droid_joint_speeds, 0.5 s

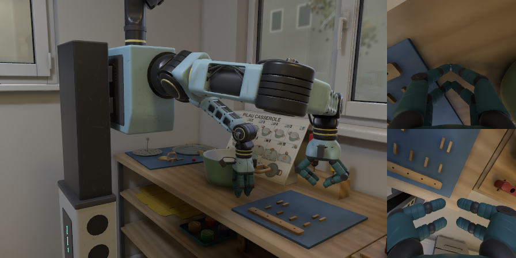R joints 40 86 -50 110 -97 82 -90, 400 -413 158, 0 0 -100, 42 -91 0, 16, tips 19 -16 110, 19 16 110, -19 16 109, -19 -16 109. L joints 83 -9 -121 66 -84 60 143, 429 -82 32, 0 0 -100, 38 93 0, 0, tips 19 7 131, 19 -9 131, -19 -6 130, -19 6 130. Torso joints 741. Base. Camera -342 -890 446, 56 81 -16, 83 -56 1

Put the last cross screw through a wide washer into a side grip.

[0.00, 0.00, 0.00, 0.00, 0.00, 0.00, 0.00, 0.86, 0.000, 0.000, 0.000, 0.000, 0.000, 0.000, 0.000, 0.000, 0.000, 0.000, 0.000, 0.000, 0.01, 0.01, 0.00, 0.02, 0.00, 0.00, 0.01, 1.00, 0.000, 0.000, 0.000, 0.000, 0.000, 0.000, 0.000, 0.000, 0.000, 0.000, 0.000, 0.000, 0.000, 0.000, 0.000, 0.000]
